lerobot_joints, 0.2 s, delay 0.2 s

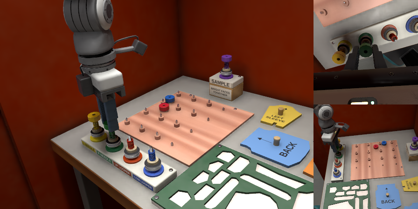R joints 0 29 126 0 25 -135, 480 -1 77, 1 0 -100, -71 -70 -1, 26. Torso joints 526. Base. Camera 7 -243 368, 86 25 -45, 23 -97 -9
{"j1.pos": 0.2, "j2.pos": 29.3, "j3.pos": 125.7, "j4.pos": 0.3, "j5.pos": 24.7, "j6.pos": -134.9, "grip.pos": 24, "t1.pos": 525.8, "forward.pos": 0.0, "left.pos": 0.0, "turn_left.pos": 0.0}

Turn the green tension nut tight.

{"j1.pos": 0.1, "j2.pos": 29.4, "j3.pos": 125.7, "j4.pos": -0.4, "j5.pos": 24.7, "j6.pos": -82.8, "grip.pos": 16, "t1.pos": 525.8, "forward.pos": 0.0, "left.pos": 0.0, "turn_left.pos": 0.0}
